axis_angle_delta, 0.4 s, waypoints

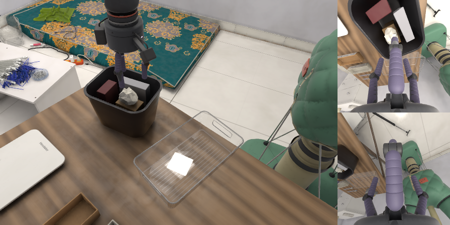R 564 11 300, 0 0 -100, 0 -100 0, 102. L 618 386 207, -1 0 -100, 0 -100 0, 60. Camera 331 789 600, 27 -62 -74, -90 -43 4

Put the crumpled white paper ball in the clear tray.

right position: 0.0 0.0 0.0; rotation: 0.98 -0.21 -0.05 0.1
left position: 1.6 -0.5 -8.2; rotation: 0.47 -0.88 -0.01 0.7
